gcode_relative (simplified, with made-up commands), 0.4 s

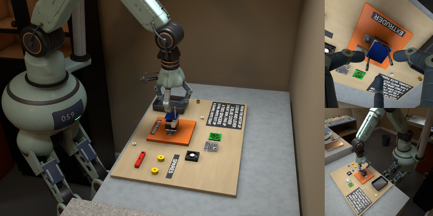R 458 137 121, -1 3 -100, -40 92 3, 54, tips 0 -35 136, 31 17 137, -30 18 136. Base. Camera 1110 -698 717, -56 67 -49, 78 63 -3

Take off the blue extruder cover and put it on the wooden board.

G91 G1 X-0.1 Y0.0 Z-31.9 A0.0 B0.0 C0.0 S54.1
